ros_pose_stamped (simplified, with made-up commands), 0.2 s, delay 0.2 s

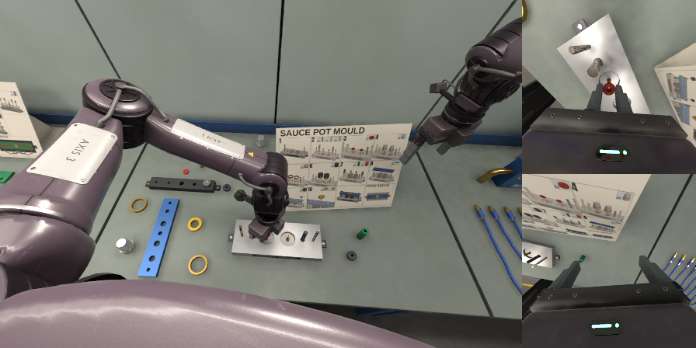R 599 -331 1133, 0 0 -100, 48 -88 0, 110. L 370 50 935, 0 0 -100, 91 -42 0, 23. Base. Camera 129 14 1580, 57 13 -81, 21 -98 0
right_pose: {position: {x: 0.5987, y: -0.3315, z: 1.1329}, orientation: {x: 0.969, y: 0.245, z: -0.001, w: 0.000}}
right_gripper: {position: 0.1100}
left_pose: {position: {x: 0.3701, y: 0.0497, z: 0.9354}, orientation: {x: -0.843, y: -0.539, z: 0.000, w: 0.001}}
left_gripper: {position: 0.0226}
base: {forward: 0.0000, left: 0.0000, turn_left: 0.000}

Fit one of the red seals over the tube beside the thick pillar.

right_pose: {position: {x: 0.5985, y: -0.3313, z: 1.1330}, orientation: {x: 0.969, y: 0.245, z: -0.001, w: 0.001}}
left_pose: {position: {x: 0.3705, y: 0.0497, z: 0.9311}, orientation: {x: -0.843, y: -0.538, z: 0.000, w: 0.001}}
left_gripper: {position: 0.0213}
base: {forward: 0.0000, left: -0.0002, turn_left: 0.000}
